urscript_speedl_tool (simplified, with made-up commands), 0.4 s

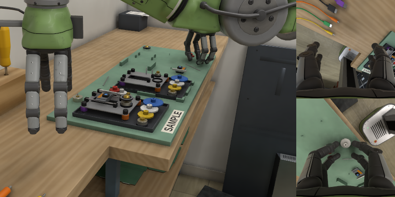R 194 342 1156, 0 100 0, 50 0 -86, 30, tips 18 -23 147, 18 23 147, -18 23 146, -18 -23 147. L -136 231 499, 0 100 0, -15 0 99, 126, tips 18 74 147, 18 -74 147, -18 -74 147, -18 74 147. Base. Camera 374, 2 40 92, 100 -6 0

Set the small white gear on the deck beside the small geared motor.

right: speedl(in_tool([0.001, 0.000, 0.006, 0.00, 0.00, 0.00]), a=5)
right: rq_move(205)
right: set_thumb([0.000, 0.012, 0.000])
right: set_index([0.000, -0.012, 0.000])
right: set_middle([0.000, -0.009, 0.000])
right: set_ring([0.000, 0.011, 0.000])
left: speedl(in_tool([0.000, 0.000, 0.000, 0.00, 0.00, 0.00]), a=5)
left: rq_move(0)
left: set_thumb([0.000, 0.000, 0.000])
left: set_index([0.000, 0.000, 0.000])
left: set_middle([0.000, 0.000, 0.000])
left: set_ring([0.000, 0.000, 0.000])
set_base([0.000, 0.000, 0.000])
